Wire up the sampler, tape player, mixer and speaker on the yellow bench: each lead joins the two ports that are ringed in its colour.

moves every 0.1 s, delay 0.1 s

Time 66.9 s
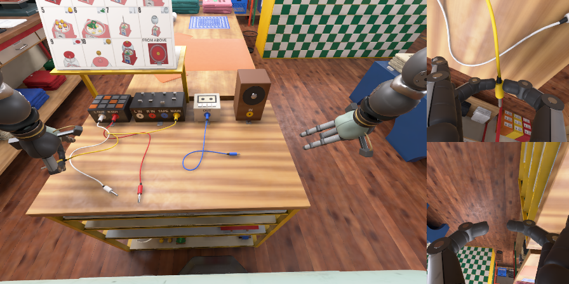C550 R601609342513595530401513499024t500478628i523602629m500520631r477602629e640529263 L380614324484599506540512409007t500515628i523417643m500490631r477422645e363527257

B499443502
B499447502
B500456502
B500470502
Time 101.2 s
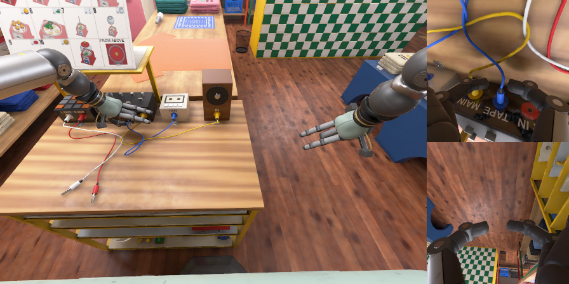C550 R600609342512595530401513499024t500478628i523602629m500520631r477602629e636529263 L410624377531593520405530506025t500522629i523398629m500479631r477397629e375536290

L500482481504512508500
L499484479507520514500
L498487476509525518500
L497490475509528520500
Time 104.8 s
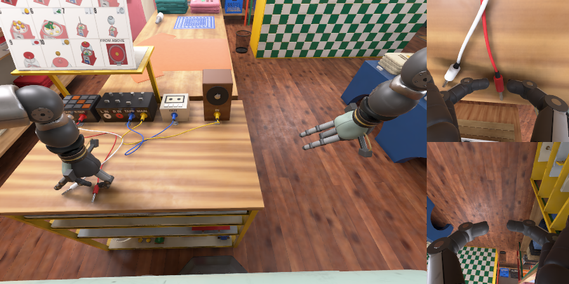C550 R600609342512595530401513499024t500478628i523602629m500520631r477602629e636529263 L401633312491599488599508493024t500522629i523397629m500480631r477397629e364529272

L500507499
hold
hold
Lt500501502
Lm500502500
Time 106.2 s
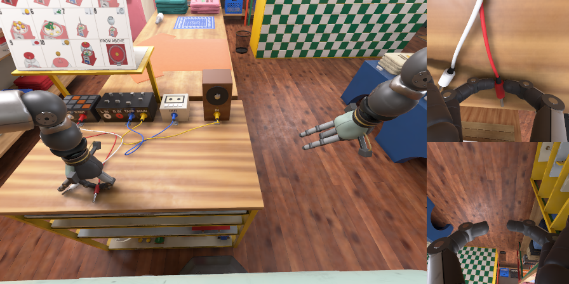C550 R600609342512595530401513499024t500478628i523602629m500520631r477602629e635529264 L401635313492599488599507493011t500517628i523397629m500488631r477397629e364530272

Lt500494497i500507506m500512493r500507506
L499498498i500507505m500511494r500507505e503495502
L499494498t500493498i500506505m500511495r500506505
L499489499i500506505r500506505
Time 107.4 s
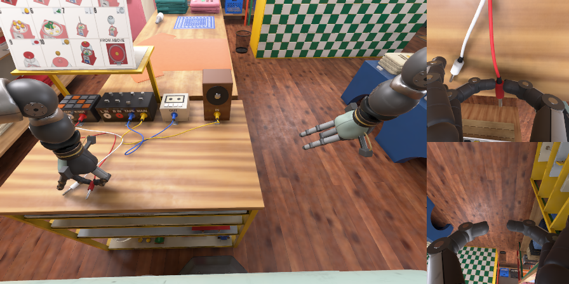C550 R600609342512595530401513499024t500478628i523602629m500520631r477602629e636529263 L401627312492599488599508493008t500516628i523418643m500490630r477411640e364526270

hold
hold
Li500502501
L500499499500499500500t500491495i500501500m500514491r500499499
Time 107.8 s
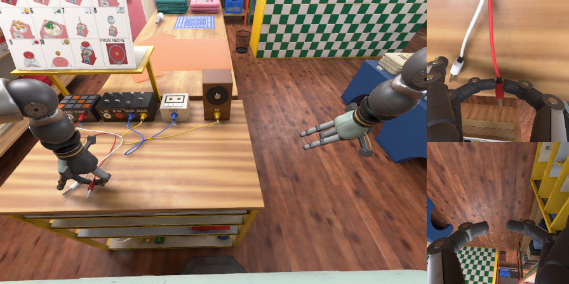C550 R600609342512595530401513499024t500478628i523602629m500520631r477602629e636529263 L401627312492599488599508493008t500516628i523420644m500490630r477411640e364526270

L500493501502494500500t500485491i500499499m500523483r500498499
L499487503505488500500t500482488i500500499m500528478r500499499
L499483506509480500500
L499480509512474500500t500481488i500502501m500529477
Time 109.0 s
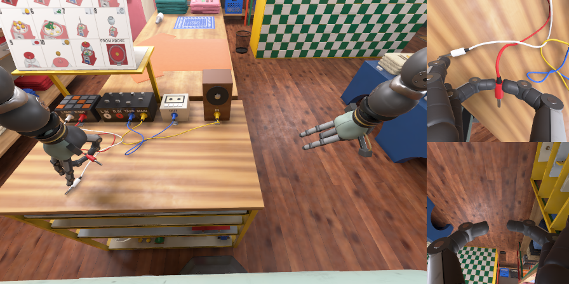C550 R600609342512595530401513499024t500478628i523602629m500520631r477602629e636529264 L400611329491597524548483586006t500514628i523422645m500490630r477416643e358529259

L499495519508469493500e505494509
L498496520507468492500e504496510
L499499520506469490500e505496511
L499502519504469489500e506496512
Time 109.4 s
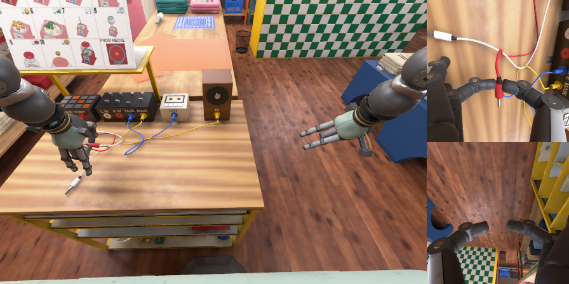C550 R600609342512595530401513499024t500478628i523602629m500520631r477602629e635529263 L399609339490595530500470595006t500514628i523422645m500490630r477416643e360527263

L498504520502469488500e506497513
L498505520501470486500
L499507521499470485500
L499509521497470484500
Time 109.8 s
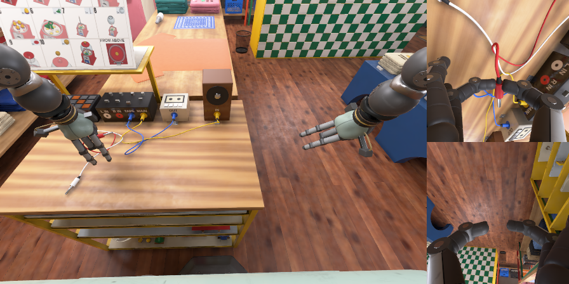C550 R600609342512595530401513499024t500478628i523602629m500520631r477602629e636529263 L398612348496596527451475584006t500514628i523422645m500490630r477416643e363527268

L499510522495471483500
L499511522494472483500
L499512521492472482500
L499513522491473482500
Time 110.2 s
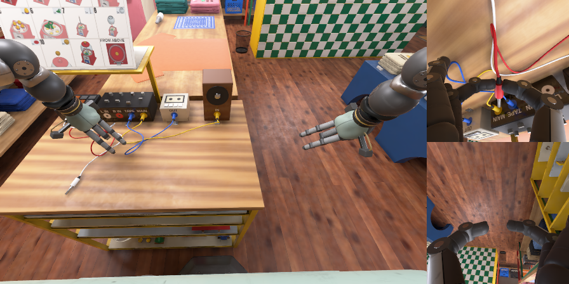C550 R600609342512595530401513499024t500478628i523602629m500520631r477602629e636529263 L398617358511598518416499554006t500514628i523422645m500490630r477416643e366530276

L498514522490474483500
L499514522490476484500e516511526
L499512518492482488500e515509522
L499508514495487492500
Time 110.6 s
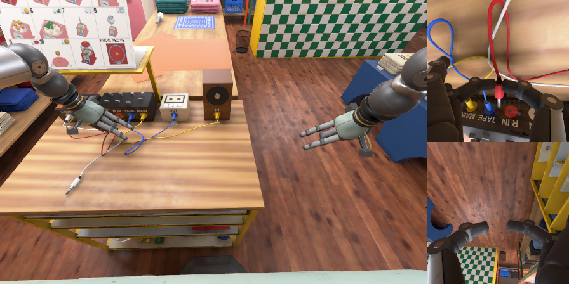C550 R600609342512595530401513499024t500478628i523602629m500520631r477602629e636529263 L398624367528595511406526520006t500514628i523422645m500490630r477416643e373534286

L500505509497492495500
L500503506499495497500
hold
L500499499500499500500
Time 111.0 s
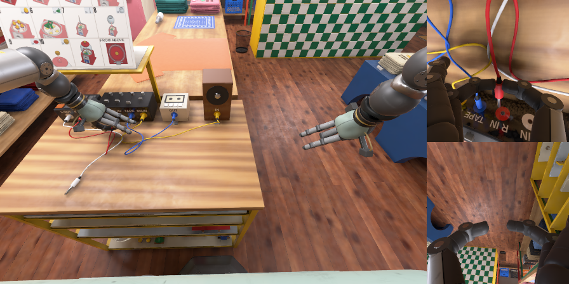C550 R600609342512595530401513499024t500478628i523602629m500520631r477602629e636529263 L398626370532594510406531511006t500514628i523422645m500490630r477416643e375536289

hold
hold
hold
hold
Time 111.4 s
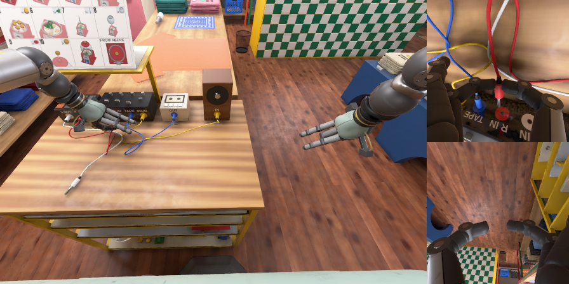C550 R600609342512595530401513499024t500478628i523602629m500520631r477602629e636529263 L398625370532594510405531511006t500514628i523422645m500490630r477416643e375536289

L499501507498499500500
L499502514497497500500
L500501515
L499500512
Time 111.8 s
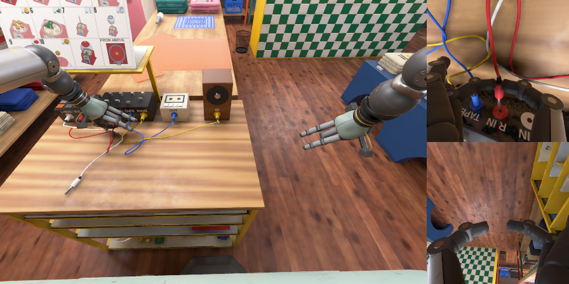C550 R600609342512595530401513499024t500478628i523602629m500520631r477602629e636529263 L397626375532594509405531507006t500514628i523422645m500490630r477416643e380537295

L499499511
L499499510
L500499511
L500500510
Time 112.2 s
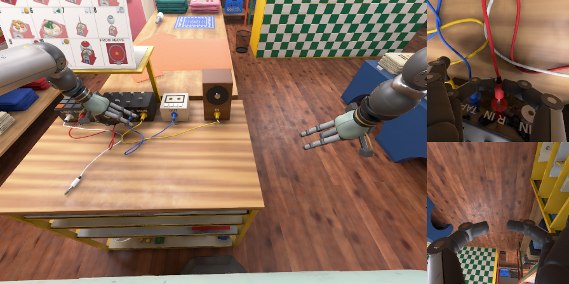C550 R600609342512595530401513499024t500478628i523602629m500520631r477602629e636529263 L397626380532594508405531507006t500514628i523422645m500490630r477416643e386538300

L500499511503501500500
L501498509505503500500
L501497510507505501500
L501498509508505501500
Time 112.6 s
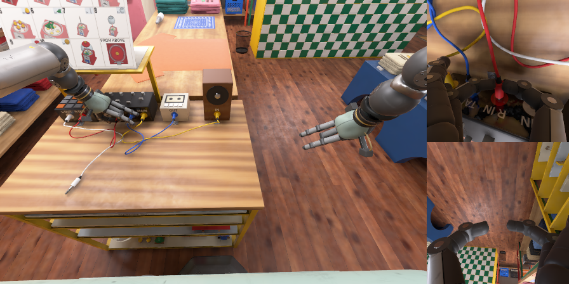C550 R600609342512594530401513499024t500478628i523602629m500520631r477602629e636529264 L397626384531594512405530512006t500514628i523422645m500490630r477416643e387539301

L501498510
L501497511503502500500t500482487m500529478
L501498511
Lt500482488m500529477
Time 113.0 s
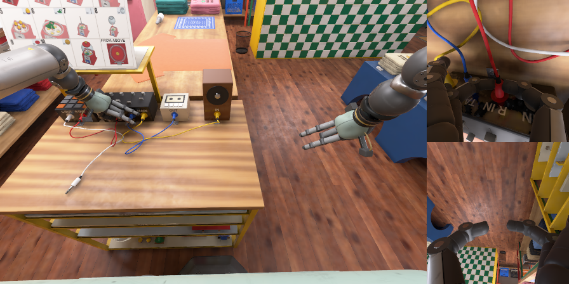C550 R600609342512594530401513499024t500478628i523602629m500520631r477602629e635529264 L396626386531594515406529516006t500514628i523422645m500490630r477416643e386540302

hold
hold
L501498504t500491495m500517490r500497498
L502499499t500501500m500501500r500499500
L502499498
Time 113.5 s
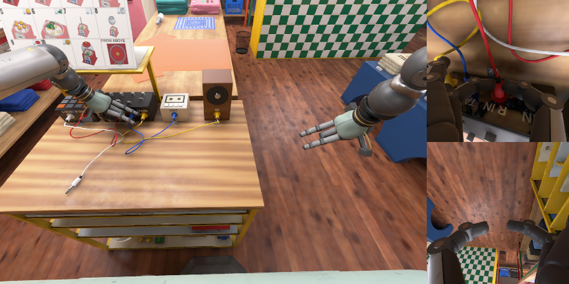C550 R600609343512595530401513499024t500478628i523602629m500520631r477602629e635529264 L396626386531594516406529516007t500514628i523422645m500490630r477417643e384539300

Lm500501500
L502499499t500501500m500500499
L501499497i500498499m500499500
L501495490t500504500i500494497m500494500r500496497
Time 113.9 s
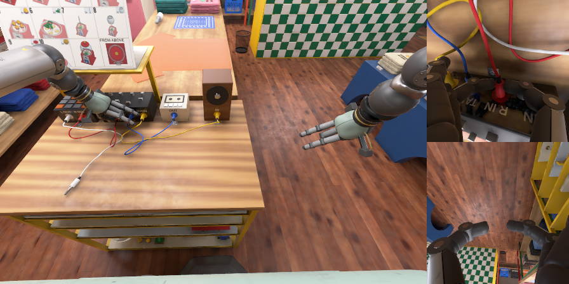C550 R600609342512595530401513499024t500478628i523602629m500520631r477602629e636529263 L397626385531593516406529517011t500517628i523422645m500488631r477416643e383539298

L501491482500501500500t500508501i500487493m500490499r500489493
L501485480501503501500t500508502i500486492m500492500
L501482482503507504500t500505501i500487491r500489492
L503483482506515510500t500501500i500488491m500499500r500491493
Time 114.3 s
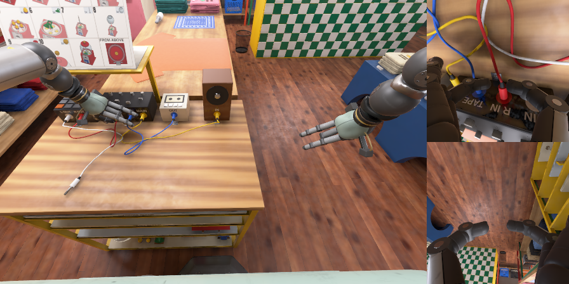C550 R600609342512595530401513499024t500478628i523602629m500520631r477602629e636529263 L397622378531594517406527521025t500523629i523410638m500480630r477407637e376535290

L504485481508522514500t500498499i500491493r500492494e491480484
L505487479510526517500t500497500i500493495e490486484
L505489479510528519500r500497497e490491484
L505492479508528519500i500498498e493492487
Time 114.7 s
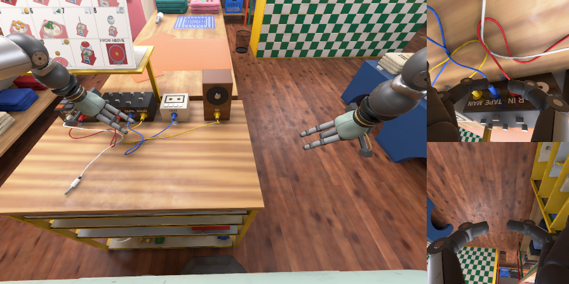C550 R600609342512595530401513499024t500478628i523602629m500520631r477602629e636529263 L399616370516596521415502553025t500522629i523399630m500480630r477399631e371529282

L506492479507529518500
L507493479506530518500r500496497
L507494479505529517500
L506495478503530516500r500497497
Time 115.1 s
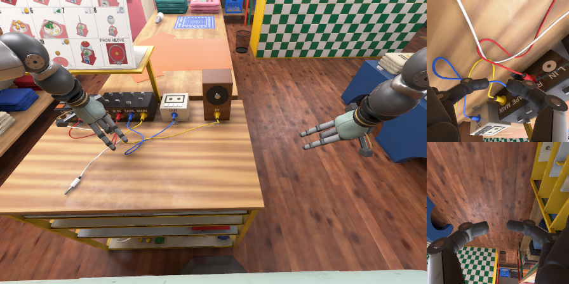C550 R600609342512595530401513499024t500478628i523602629m500520631r477602629e636529263 L401613362500596528450476583024t500521629i523398629m500480630r477399631e368526277

L506495479501530515500r500499499
L507496479500531514500e498493493
L507496479499531513500e498493493
L507496479498531512500e498495493
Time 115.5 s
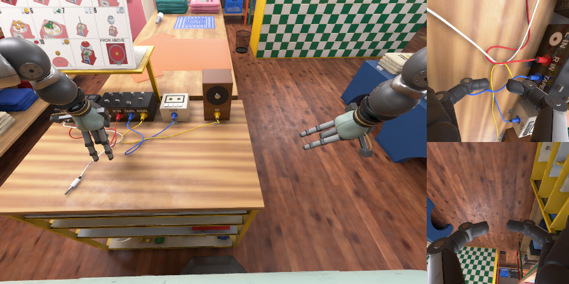C550 R600609342512595530401513499024t500478628i523602629m500520631r477602629e636529263 L404611353493595532500468595024t500521629i523398629m500480630r477397629e366523273

L507497479497531511500e498496493
L507498479497531510500e499496494
L507498479496531510500e498497495
L507498480495531509500e499498496
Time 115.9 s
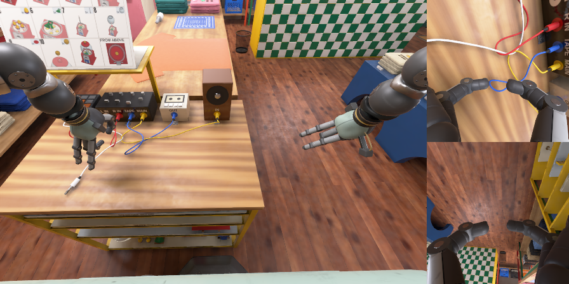C550 R600609342512595530401513499024t500478628i523602629m500520631r477602629e636529263 L407610344492595531549476584024t500521629i523398629m500480630r477397629e365522269

L507499480493531508500
L507499480492532508500
L507499481492531508500
L507500481492531507500
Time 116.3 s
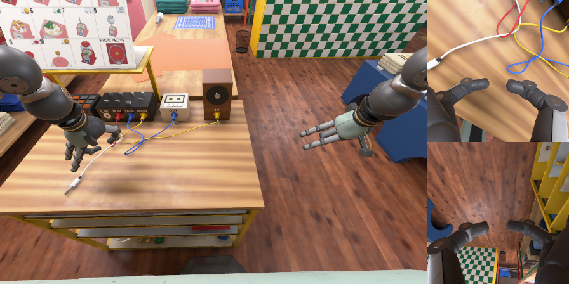C550 R600609342512595530401513499024t500478628i523602629m500520631r477602629e636529263 L411610335494597525585492553024t500521629i523398629m500480630r477397629e365520268

L507501482491531507500e506491505
L507502482490531507500e510488509
L507502482489531507500
L506504482488532507500
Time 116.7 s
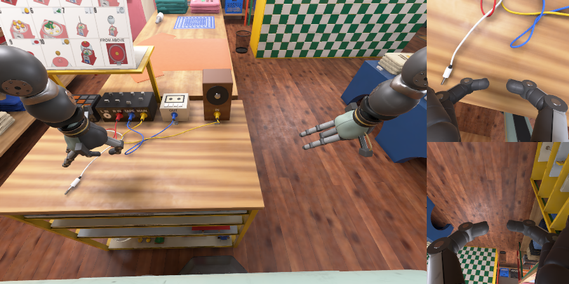C550 R600609342512595530401513499024t500478628i523602629m500520631r477602629e636529263 L414610327492599514600507507024t500521629i523398629m500480630r477397629e368517271

L506505484487530506500e516488517
L506506486487529506500e520484519
L505507488489527505500e519488518
L503509491492521504500
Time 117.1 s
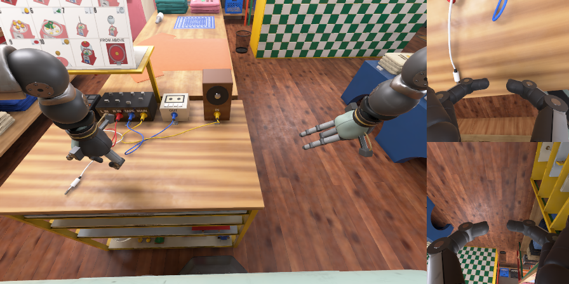C550 R600609342512595530401513499024t500478628i523602629m500520631r477602629e635529263 L416613320486599500591513461024t500521629i523398629m500480630r477397629e376511278

L501508495495514502500
L500504498497507501500
hold
L499500499
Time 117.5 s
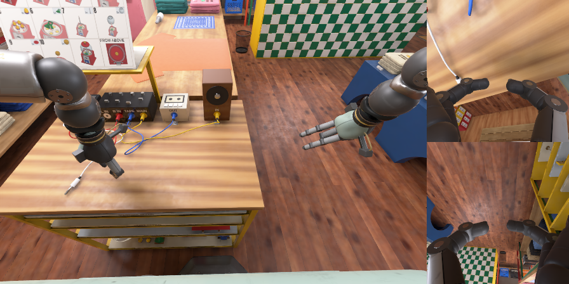C550 R600609342512595530401513499024t500478628i523602629m500520631r477602629e635529263 L417616319483598496582512444024t500521629i523398629m500480630r477397629e378511281

hold
hold
L500499499
B500504500
B500515500
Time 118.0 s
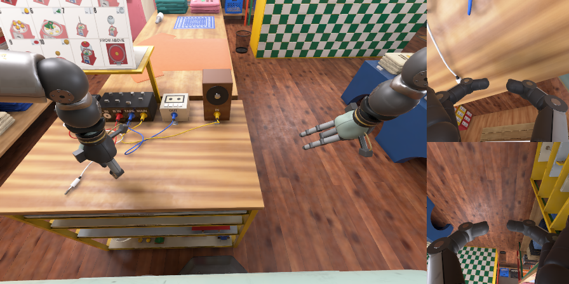C550 R600609342512595530401513499024t500478628i523602629m500520631r477602629e635529263 L417616319483598496582512444024t500521629i523398629m500480630r477397629e377511281

B500531499
B500545499
B500552500
B500553500
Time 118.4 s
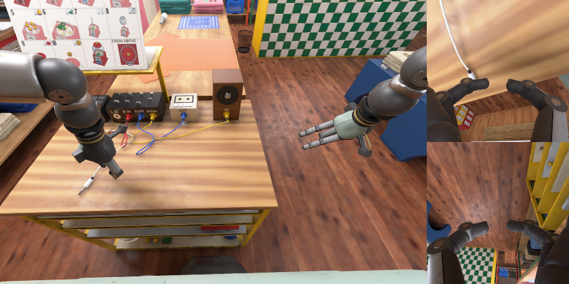C550 R600609342512595530401513499024t500478628i523602629m500520631r477602629e635528264 L416616319483598496582512444024t500521629i523398629m500480630r477397629e377511281

B500548499
B500538499
B500524500
B500509500
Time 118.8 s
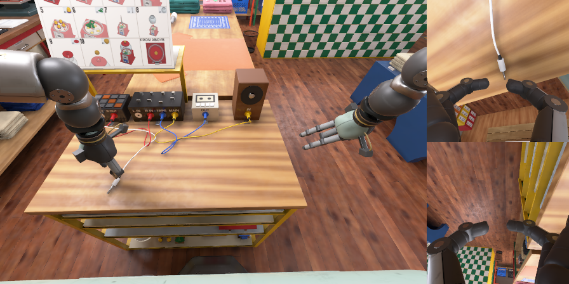C550 R601609342513594530401514499024t500478628i523602629m500520631r477602629e637529263 L418616319483599496582512444024t500521629i523398629m500480630r477397629e380511281

hold
hold
hold
hold
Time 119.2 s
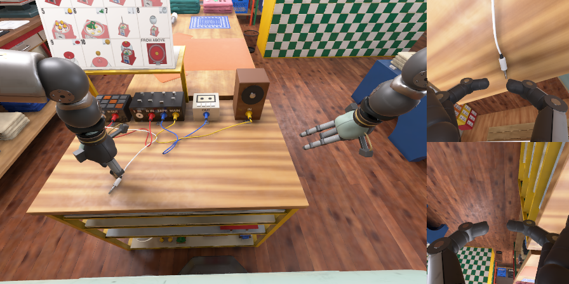C550 R600609342512595530401513499024t500478628i523602629m500520631r477602629e635529263 L417616319482598496582512444024t500521629i523398629m500480630r477397629e377511281

hold
hold
hold
hold
